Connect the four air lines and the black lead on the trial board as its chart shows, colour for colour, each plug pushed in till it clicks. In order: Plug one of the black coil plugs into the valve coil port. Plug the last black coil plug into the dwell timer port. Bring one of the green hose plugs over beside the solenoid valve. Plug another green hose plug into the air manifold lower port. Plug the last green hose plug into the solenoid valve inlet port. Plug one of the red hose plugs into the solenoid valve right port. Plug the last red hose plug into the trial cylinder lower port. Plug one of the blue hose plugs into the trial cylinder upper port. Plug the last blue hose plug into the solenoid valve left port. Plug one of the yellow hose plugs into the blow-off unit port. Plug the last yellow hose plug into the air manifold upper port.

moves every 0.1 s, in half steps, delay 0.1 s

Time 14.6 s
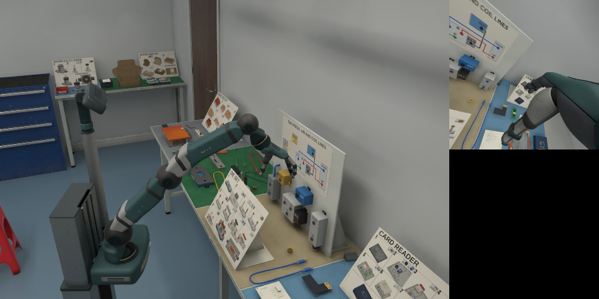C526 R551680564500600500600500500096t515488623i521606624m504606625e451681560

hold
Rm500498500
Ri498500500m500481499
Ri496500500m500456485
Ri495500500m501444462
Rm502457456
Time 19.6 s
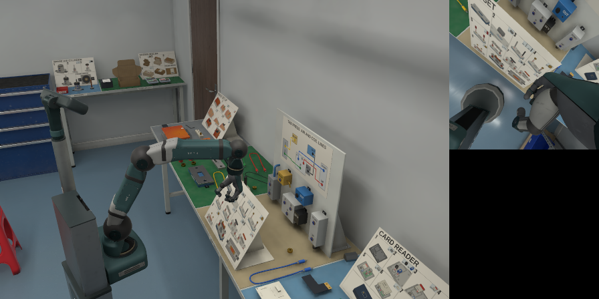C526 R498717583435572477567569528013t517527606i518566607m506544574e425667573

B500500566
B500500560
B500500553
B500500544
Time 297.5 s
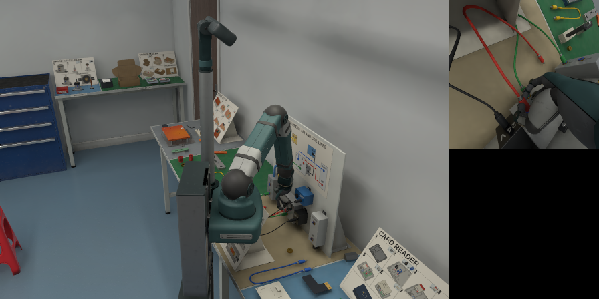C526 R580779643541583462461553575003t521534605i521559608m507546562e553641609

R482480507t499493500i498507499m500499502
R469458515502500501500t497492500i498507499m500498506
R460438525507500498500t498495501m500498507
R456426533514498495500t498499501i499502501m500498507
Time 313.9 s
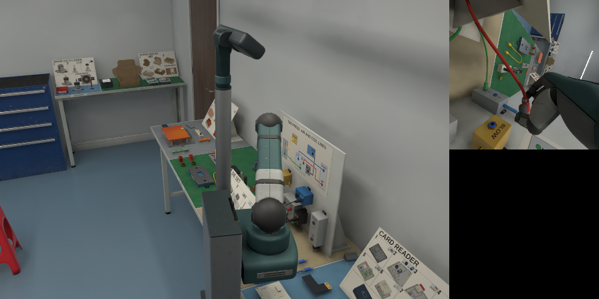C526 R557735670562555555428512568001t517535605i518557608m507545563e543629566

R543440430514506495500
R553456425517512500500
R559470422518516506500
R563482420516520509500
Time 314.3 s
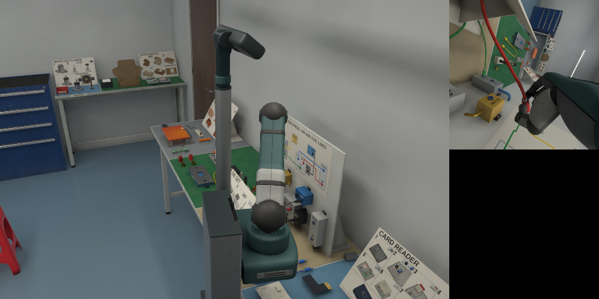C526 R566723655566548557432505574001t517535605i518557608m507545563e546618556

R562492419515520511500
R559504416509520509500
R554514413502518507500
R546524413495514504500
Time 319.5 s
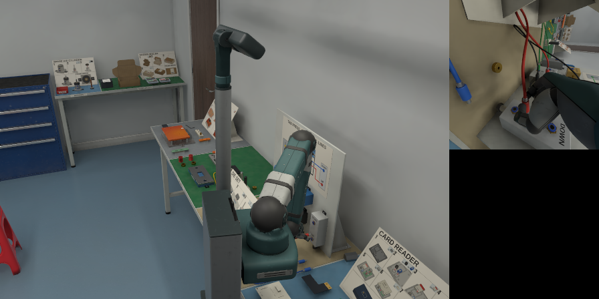C526 R594780595573565520463514592001t519535605i519557608m507545563e574651570

hold
hold
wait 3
Rt502520491i506478481
hold
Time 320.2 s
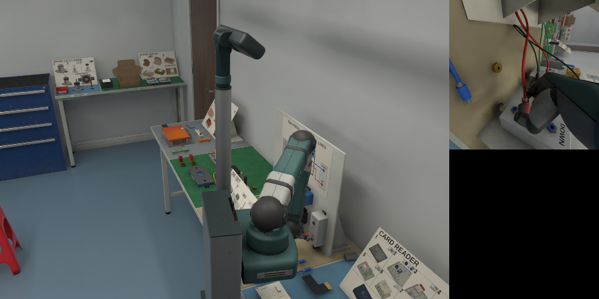C526 R594780595573565520463514592001t519535606i519557608m507545563e574651570

hold
hold
hold
hold
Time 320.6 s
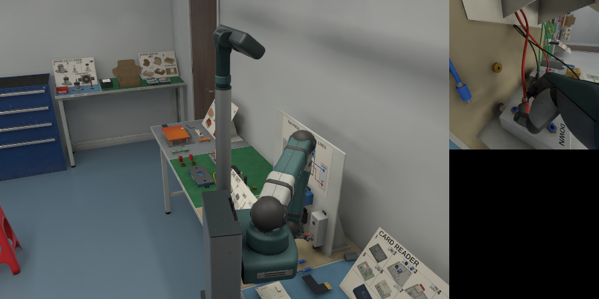C526 R594780595573565520463514592001t519535606i518557608m507545563e574651570

hold
hold
hold
hold
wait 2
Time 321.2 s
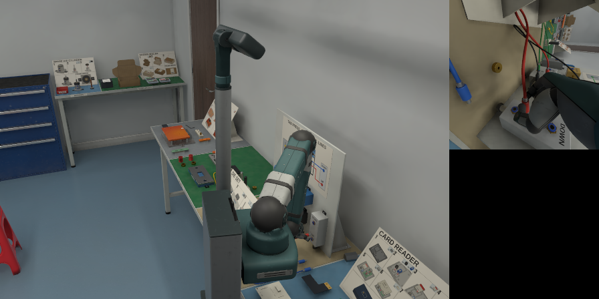C526 R594780595573565520463514592001t519535606i518557608m507545563e574651570

hold
hold
hold
hold
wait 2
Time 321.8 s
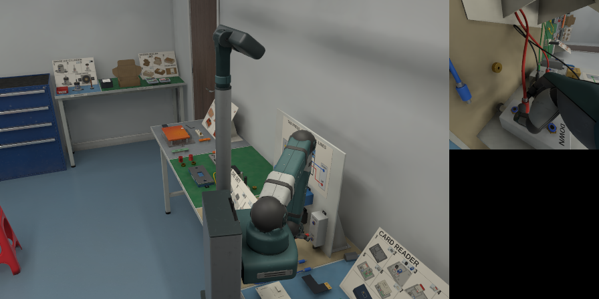C526 R594780595573565520463514592001t519535606i518557608m507545563e574651570

hold
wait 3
Rt501520490
hold
hold
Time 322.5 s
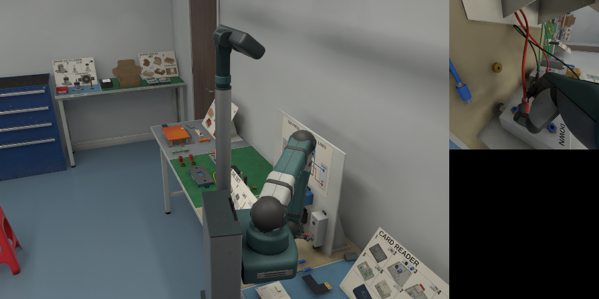C526 R594780595573565520463514592000t519537606i519554607m507545563e574651570

Rt501516490i503487493
Rt500512492i502490495
hold
Rt501513492i503488493
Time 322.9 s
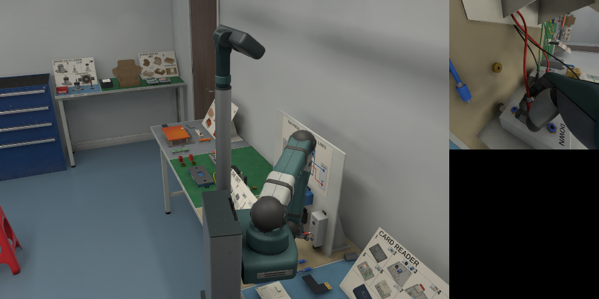C526 R594780595573565520463514592000t519540605i520550605m507545562e574651570

Rt501514492
hold
Rt501515491i503487492
Rt500513492i502489493
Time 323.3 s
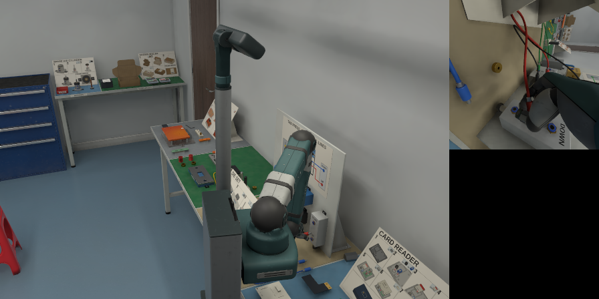C526 R594780595573565520463514592000t519540606i520549606m507545562e574651570

Rt500510494i502492495
hold
R498506499t500509495i501493496
R497516500502504504500
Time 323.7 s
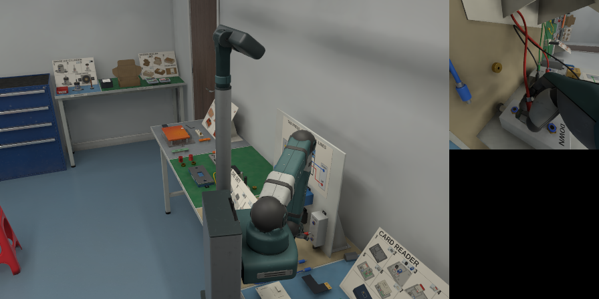C526 R594780595573565520463514592000t519540606i520549606m507545562e574652571

R499526502503508510500t500508496i501494497
R499534502503510512500
R497540500502510514500t501510494i501492495
R499534502502510511500t501512493i501491494
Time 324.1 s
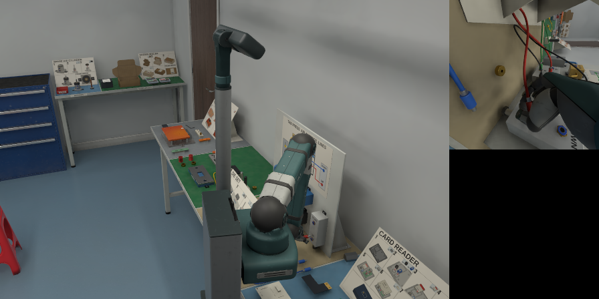C526 R593787596569570517468509594000t518540606i521550607m507545562e575658572

Rt501513492i501490493
R498504499500502503500t502514491i503489492
Rt502515491i503488492
Rt501512492i502491493m500501499
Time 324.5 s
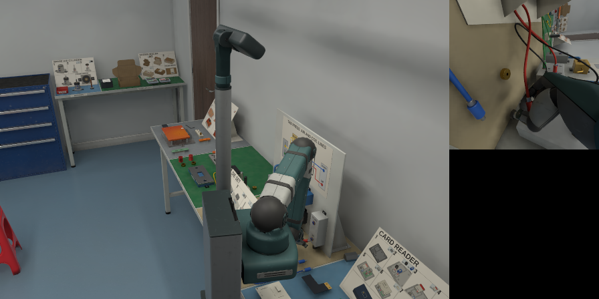C526 R593790596567573515471507595000t518540606i519550607m507545562e575660573

R500500500t500507495i501495496m500501498
R502508501500502503500t500502498i501499499m500501498
R502518501501506506500t499500499i500501500m500499501
R503526502503510510500m500498504
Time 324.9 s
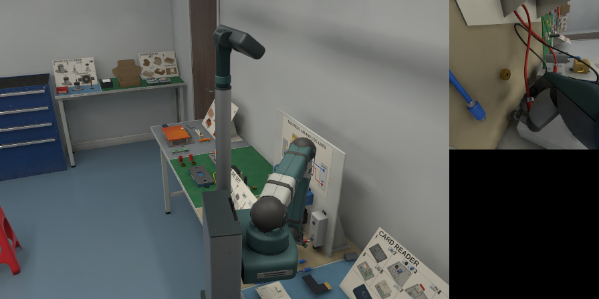C526 R593792596566574514472507596000t518540606i520550607m507546560e576661573

R503534502503512512500m500498506
R503536502503512512500t500502498m500499505
R505536504503512512500t501508495i502494496m500499504
R504530505502510511500t502513492i503490493m500500502
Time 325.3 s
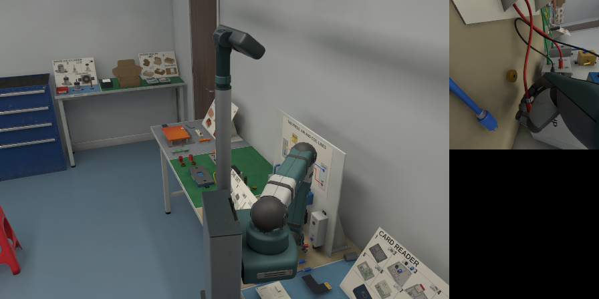C526 R594799596560579511480502598000t518538607i520551607m507544565e577668573

R503522502501508508500t501514490i502489492m500501500
R502512501501506506500t501513491m500501499
Rt500511493i502492494m500500499
R500502500500500500500t500510494i502492495
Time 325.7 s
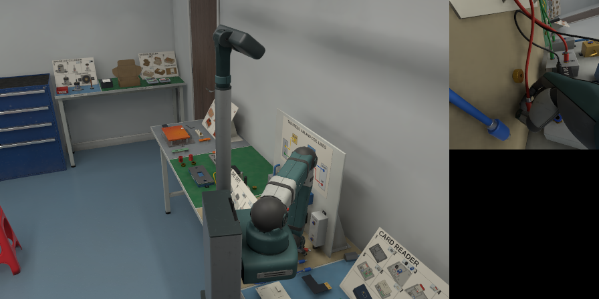C526 R594803597556582509485500599000t519540606i520550606m507546563e578670573

Rt500512493i502491494
Rt501514492i503489493
hold
hold
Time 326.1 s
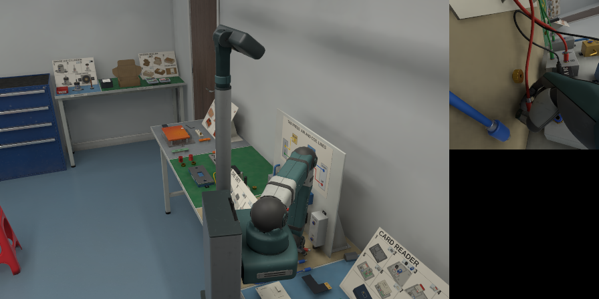C526 R594803597556582509485500599000t519540606i519550607m507545562e577670574

R500500500t501515491i502488492m500500501
Rt501514491i503489492m500500501
Rt501513491m499500500
Ri503490492m500499500
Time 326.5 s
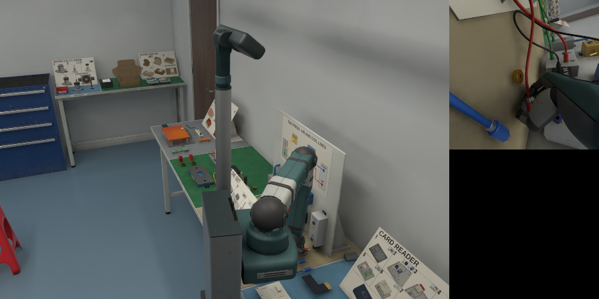C526 R594803597556582509485500599000t519540606i519550607m507545562e577670574

Rt501511492i503491493m500500501
R501502498t500504496i501499497m500498503
Rt499492500i499512500m500498508
Rt499485501i498519501m500499508
